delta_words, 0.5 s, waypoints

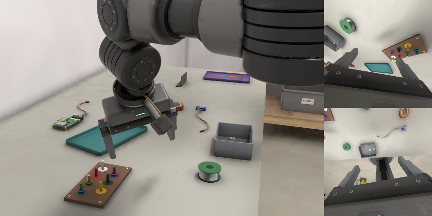R 180 81 910, 0 100 0, 12 0 99, 110. L -32 291 632, 7 88 47, -93 22 -28, 110. Camera 393, 1 33 94, 100 -2 0

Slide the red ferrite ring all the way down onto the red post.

R right 0 L left 32 up 10 away 39 tipnear 15 cw 22 tipleft 7
